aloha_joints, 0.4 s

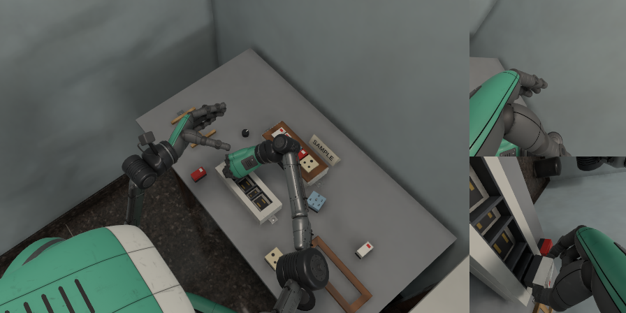R joints 63 12 -48 56 95 -86 -135, 560 31 69, 32 56 -77, -87 49 0, 25, tips 15 19 124, 14 73 125, 6 45 62, -10 43 56, -22 42 51. L joints 26 -4 -15 134 10 -72 86, 516 22 363, 47 -87 -13, -88 -48 7, 96, tips 15 12 123, 21 -106 124, 4 -106 125, -13 -107 122, -28 -104 102. Torso joints 246. Base. Camera 71 -231 1169, 42 21 -88, 38 -92 -5
[0.460, -0.063, -0.259, 2.343, 0.174, -1.259, 1.497, 1.00, 0.015, 0.012, 0.123, 0.021, -0.106, 0.124, 0.004, -0.106, 0.125, -0.013, -0.107, 0.122, -0.028, -0.104, 0.102, 1.104, 0.210, -0.829, 0.979, 1.666, -1.507, -2.357, 0.26, 0.015, 0.019, 0.124, 0.014, 0.073, 0.125, 0.006, 0.045, 0.062, -0.010, 0.043, 0.056, -0.022, 0.042, 0.051, 0.246, 0.000, 0.000, 0.000]

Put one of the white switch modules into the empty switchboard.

[0.460, -0.063, -0.257, 2.342, 0.176, -1.258, 1.496, 1.00, 0.015, 0.012, 0.123, 0.021, -0.106, 0.124, 0.004, -0.106, 0.125, -0.013, -0.107, 0.122, -0.028, -0.104, 0.102, 1.106, 0.196, -0.834, 0.952, 1.659, -1.503, -2.370, 0.10, 0.016, 0.040, 0.119, 0.018, 0.052, 0.120, 0.006, 0.045, 0.062, -0.010, 0.043, 0.055, -0.021, 0.041, 0.051, 0.246, 0.000, 0.000, 0.000]
